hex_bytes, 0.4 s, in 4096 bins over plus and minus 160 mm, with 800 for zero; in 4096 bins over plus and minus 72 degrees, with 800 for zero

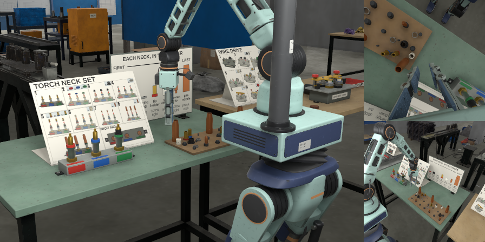R -46 464 1650, -1 100 0, -10 0 -99, 30. Base. Camera 586, 0 28 96, 100 0 0

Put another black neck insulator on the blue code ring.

B295B7A60800800800C92800800800
